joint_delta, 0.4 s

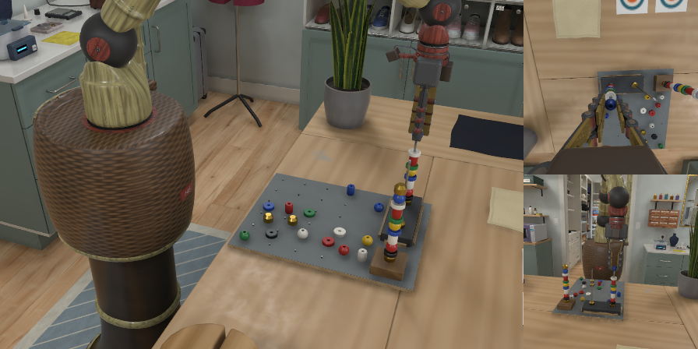R joints -11 37 16 67 0 60 12, 735 143 241, 0 0 -100, -1 -100 0, 22. Torso joints 378. Base. Camera 800 -1042 833, -30 79 -53, 94 35 0

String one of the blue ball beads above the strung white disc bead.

R499512511502500475506510
